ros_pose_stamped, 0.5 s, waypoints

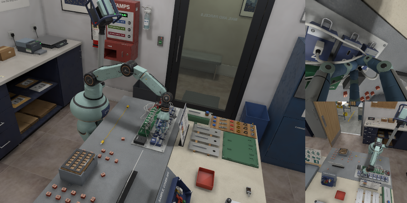R 633 -205 964, -1 -36 -93, -2 -93 36, 5, tips 0 -5 142, 13 2 145, -13 2 145. Base. Camera 877 -1496 2023, -21 82 -53, 95 29 8
pose: {position: {x: 0.6327, y: -0.2050, z: 0.9638}, orientation: {x: 0.983, y: -0.012, z: -0.001, w: 0.182}}
gripper: {position: 0.0047}
thumb: {thumb_x: 0.0000, thumb_y: -0.0053, thumb_z: 0.1422}
index: {index_x: 0.0126, index_y: 0.0016, index_z: 0.1454}
middle: {middle_x: -0.0129, middle_y: 0.0023, middle_z: 0.1454}
base: {forward: 0.0000, left: 0.0000, turn_left: 0.000}

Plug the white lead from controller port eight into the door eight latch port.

pose: {position: {x: 0.6328, y: -0.2026, z: 0.9599}, orientation: {x: 0.983, y: -0.013, z: -0.003, w: 0.185}}
gripper: {position: 0.0165}
thumb: {thumb_x: 0.0000, thumb_y: 0.0082, thumb_z: 0.1334}
index: {index_x: -0.0184, index_y: -0.0104, index_z: 0.1234}
middle: {middle_x: 0.0171, middle_y: -0.0097, middle_z: 0.1234}
